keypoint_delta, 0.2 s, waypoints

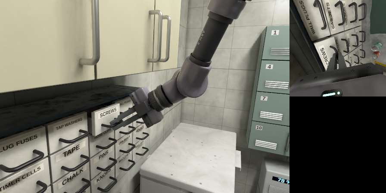R -85 213 551, -80 57 20, 52 82 -25, 8. Camera 1594, 1 21 98, 100 -3 0

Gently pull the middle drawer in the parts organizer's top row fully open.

R524500488505506498497494501
